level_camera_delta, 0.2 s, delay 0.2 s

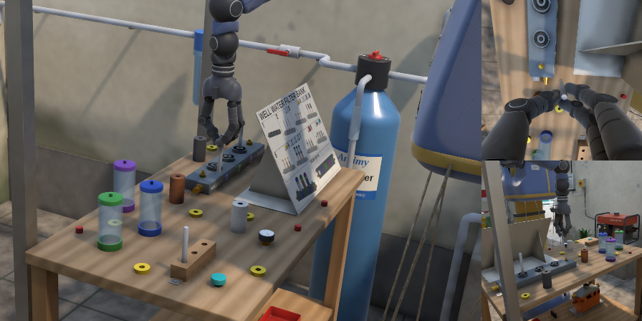R -5 619 1827, 4 100 0, 92 -3 -40, 0, tips 0 -11 176, 15 13 179, -15 4 176. Base. Camera 798, 3 35 94, 100 -8 0

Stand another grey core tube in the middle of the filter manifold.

R509498601501500499500t500508496i500488495m500499500 B500500500
